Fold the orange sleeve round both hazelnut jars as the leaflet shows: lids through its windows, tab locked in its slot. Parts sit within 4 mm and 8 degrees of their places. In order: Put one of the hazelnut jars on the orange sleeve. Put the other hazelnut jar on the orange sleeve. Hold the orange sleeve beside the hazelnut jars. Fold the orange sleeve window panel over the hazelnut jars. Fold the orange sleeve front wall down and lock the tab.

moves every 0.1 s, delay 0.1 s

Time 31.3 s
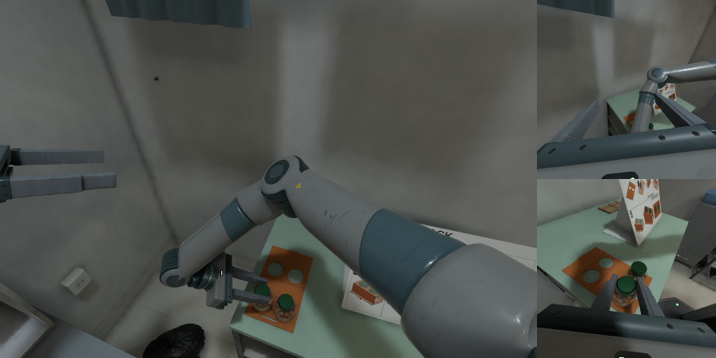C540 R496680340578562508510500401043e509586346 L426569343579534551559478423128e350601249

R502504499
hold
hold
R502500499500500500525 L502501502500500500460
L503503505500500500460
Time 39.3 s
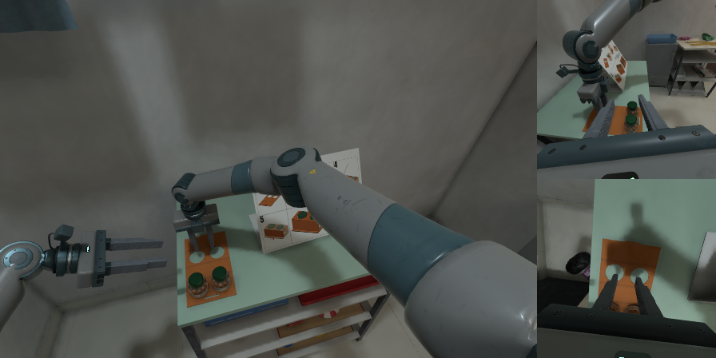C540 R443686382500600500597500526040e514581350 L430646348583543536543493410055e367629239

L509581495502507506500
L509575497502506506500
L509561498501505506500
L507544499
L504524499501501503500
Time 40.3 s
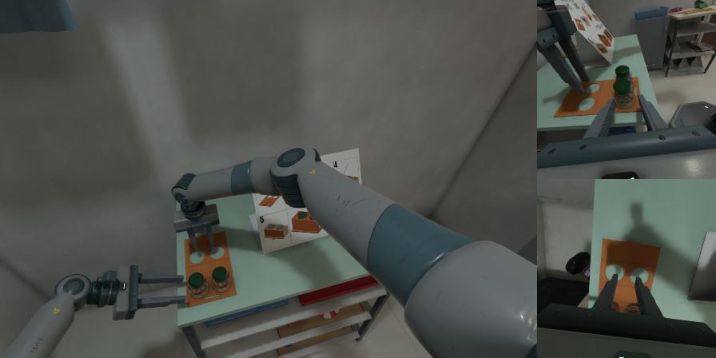C540 R443686382500600500597500526040e514581350 L434685346582550529533500406055e379638242

hold
R502498499 L501498500
L501498501
hold
L501499500
R502499499
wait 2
R502502499 L501503499500502498500
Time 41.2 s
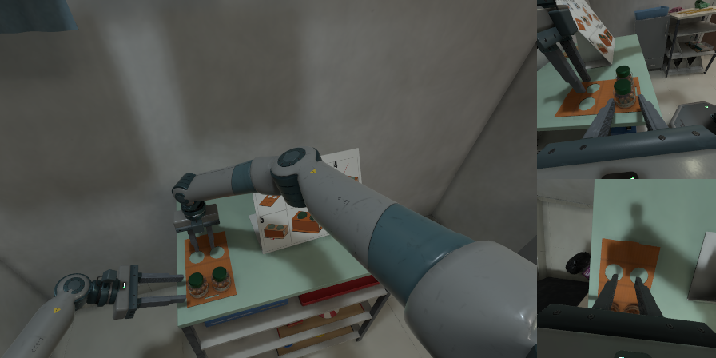C540 R443686382500600500597500526040e514581350 L434685346582550529533500406055e379638242

R501506499 L502508499501504496500
R501513499 L503514499502505494500
R501518499 L505518500502506493500
R502521499 L505518500502505494500
R501520499 L505515500
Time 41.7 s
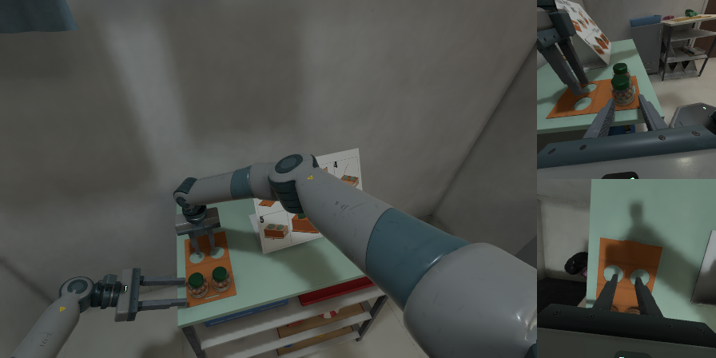C540 R444690382500600500597500526040e513584348 L435691346587543524527500404055e383638246

R501517499 L504511499501501498500
R501512499 L503507499
R502508499 L501504499
R502505499
hold
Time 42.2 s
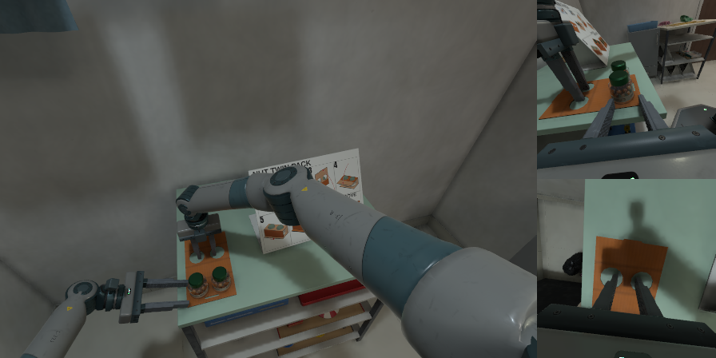C540 R444697382500600500597500526040e510590346 L436694346589539524526500403055e386639250

hold
R501501500500500500460
hold
hold
hold
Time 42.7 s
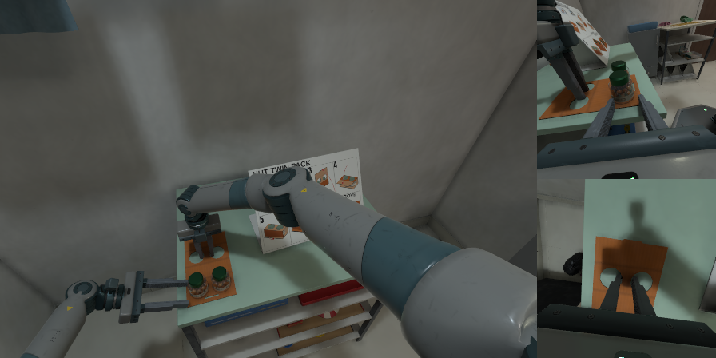C540 R443697383500600500597500526025e510590345 L435694347589539524526500403055e386639251

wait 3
R502499499501500500500
R502497499503500501500
R502494499506500502500
R502491499509500502500e513484511
R502488498511500503500e514480512
R502487498513500504500e513478512
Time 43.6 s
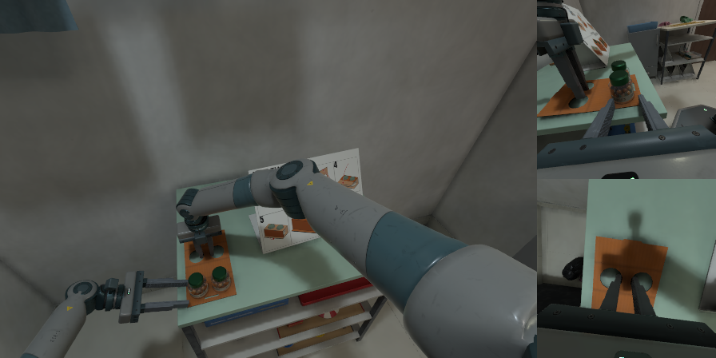C540 R443695382498600508597500526025e513587348 L435694347589539524525500403055e386639251

R503485497516500504500
R503484496519499505500
R503482494521499506500
R503481492522499506500
R503480490524499507500
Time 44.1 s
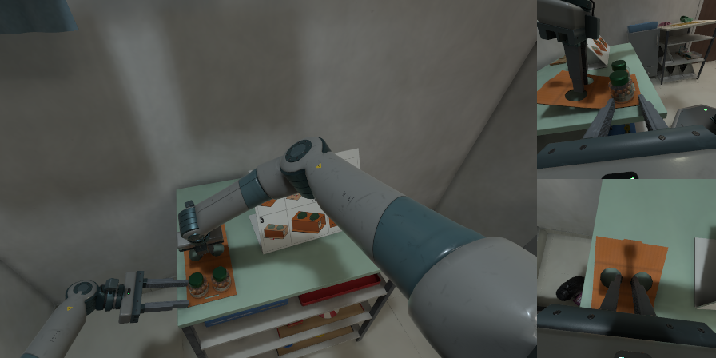C540 R444690381491593536597500525025e519578353 L435694347589539524526500403055e387639251

R503481488524499507500
R504482487525499507500e506520497
R504482486525499507500e505528494
R504484485525499507500e505536491
R504485485526499507500e503539488
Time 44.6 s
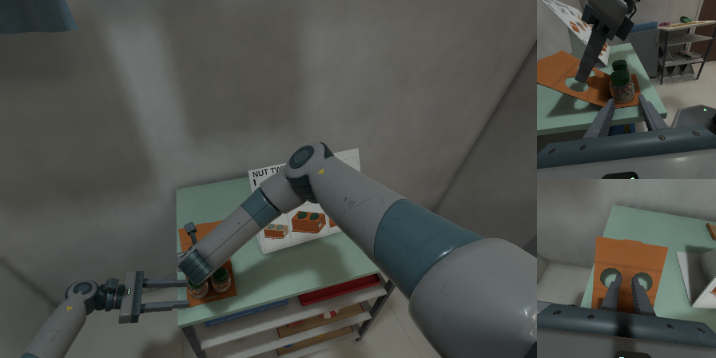C540 R445682377483572567597500525025e521581353 L435694346589539523525500403055e386639251

R504487484526499507500e499540485
R504488483526500507500e500543482
R505490482525500507500e502549478
R505491482525500507500e506555473
R505493482525500507500e509555470
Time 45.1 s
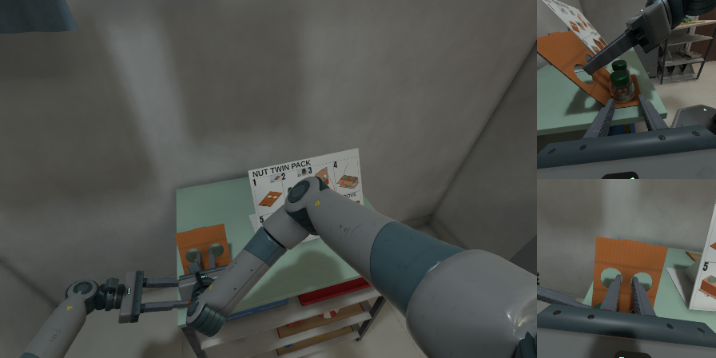C540 R447677371476539589597500526025e522598346 L435694347589539523526500403055e386639251

R505494483523500506500e509552469
R504496485519500505500e507541473 L501503498
R503497489513500504500e505529480 L500501498
R502499493508500502500e502516488 L499498498
Re501508494 L497493499
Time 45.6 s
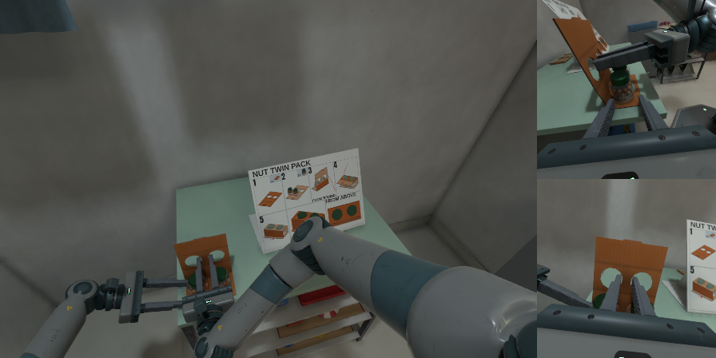C540 R448675365474510596597500526025e525618335 L435694346589540523526500403055e386639251

L491483503500500500500
L485473509500500498500
L481465518498500496500
L484462525495500494500
L494466529494500494500
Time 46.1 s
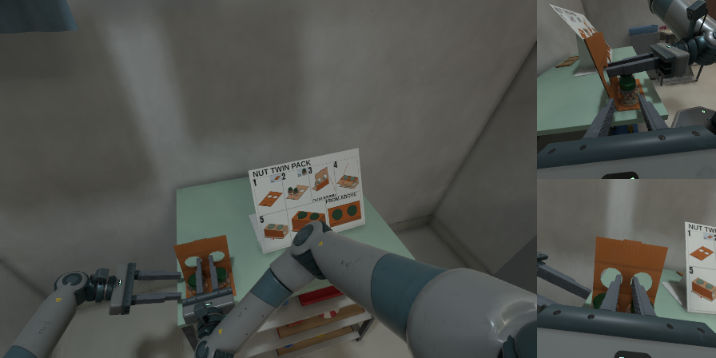C540 R448675364474508596597500526025e525620334 L430685350590538523526498403055e383636252

L505472528494500495500
L511482520
R502499499 L512490512
L508496505
hold
